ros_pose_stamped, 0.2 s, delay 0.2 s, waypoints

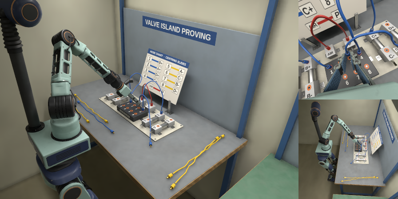R 583 164 103, 63 -13 -77, -20 -98 0, 16. Base. Camera -257 -981 899, 56 67 -48, 77 -63 2
pose: {position: {x: 0.5832, y: 0.1645, z: 0.1030}, orientation: {x: 0.935, y: -0.093, z: 0.341, w: 0.035}}
gripper: {position: 0.0156}
base: {forward: 0.0000, left: 0.0000, turn_left: 0.000}

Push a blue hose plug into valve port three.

pose: {position: {x: 0.5832, y: 0.1645, z: 0.0990}, orientation: {x: 0.935, y: -0.094, z: 0.340, w: 0.035}}
gripper: {position: 0.0002}
base: {forward: 0.0005, left: 0.0000, turn_left: 0.001}
